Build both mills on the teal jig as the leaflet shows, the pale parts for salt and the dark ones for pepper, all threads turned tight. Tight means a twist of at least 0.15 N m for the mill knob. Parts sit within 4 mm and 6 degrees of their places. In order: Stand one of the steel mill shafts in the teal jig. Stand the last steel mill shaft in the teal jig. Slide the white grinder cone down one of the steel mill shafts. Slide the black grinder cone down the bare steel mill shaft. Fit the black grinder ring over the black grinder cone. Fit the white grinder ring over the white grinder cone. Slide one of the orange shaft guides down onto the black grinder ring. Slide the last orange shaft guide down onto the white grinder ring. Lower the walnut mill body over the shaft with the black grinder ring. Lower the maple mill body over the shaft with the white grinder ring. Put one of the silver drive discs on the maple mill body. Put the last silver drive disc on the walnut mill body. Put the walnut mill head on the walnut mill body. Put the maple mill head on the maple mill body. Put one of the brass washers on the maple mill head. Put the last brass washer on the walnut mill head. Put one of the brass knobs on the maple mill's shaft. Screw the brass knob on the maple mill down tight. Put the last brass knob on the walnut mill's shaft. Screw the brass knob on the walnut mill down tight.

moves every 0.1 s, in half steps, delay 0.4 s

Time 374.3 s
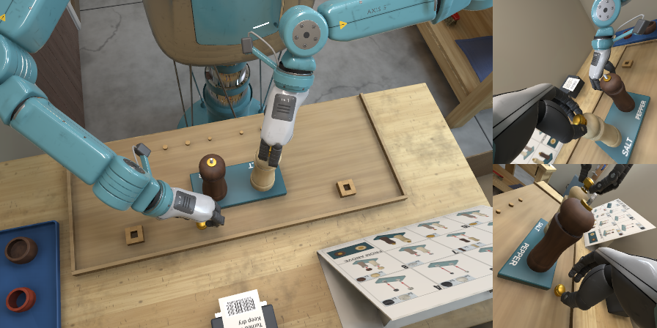C566 R483687303500600500599500486031t515524625i523570625m506570625e404622347 L518653328501600500536500593016t516469624i523437625m506438625e596590375

L499500496500578500500e490556489
L499500498500586500500e476580482
L500502500500594500500
L500502500500602500500
L498502500498608500500
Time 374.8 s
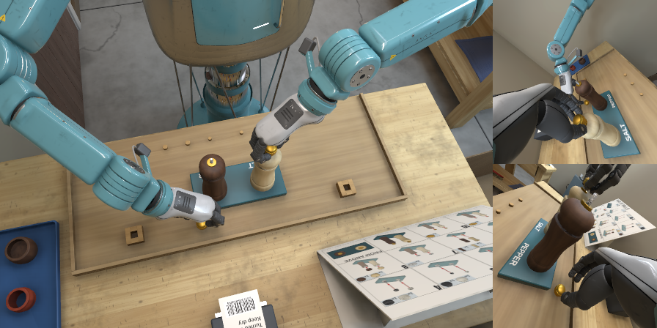C566 R483687303500600500599500486031t515524625i523570625m506570625e404622347 L518653328501600500590500544016t515469624i524437626m506438625e599597376

L498502500498612500500
L500500498499610498500e381488463
L500500500500594498500t499483494
L500500500499572498500e412472483
L500500498499540498500
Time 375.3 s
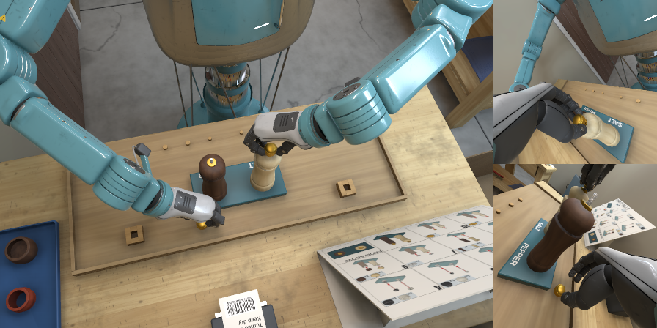C566 R483687303500600500599500486031t515524625i523570625m506570625e404622347 L518653327499600500590501457016t515469624i524437626m506438625e580607367

hold
L502500499499502498500
hold
L500500500t501488496i499506498m500505498
Lt500496499i500502499m500502499
